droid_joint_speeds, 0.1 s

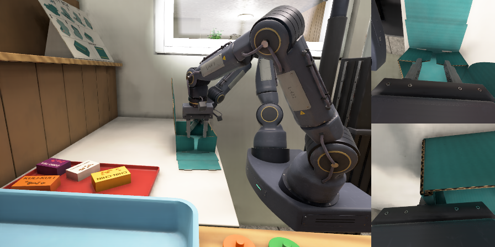R joints 22 6 8 132 -66 9 40, 419 -292 26, 57 1 -82, -3 100 -1, 9. L joints -21 38 25 94 -25 63 -33, 395 -64 80, -2 -16 -99, 100 1 -3, 52. Torso joints 400. Base. Camera 461 726 323, -3 -97 -25, -100 2 3

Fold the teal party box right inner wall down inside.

[0.49, -0.13, 0.65, -0.11, 1.30, 0.19, -1.30, 0.96, 0.00, -0.08, 0.04, -0.08, 0.03, 0.06, -0.03, 0.52, -0.004, 0.001, -0.004, -0.01]
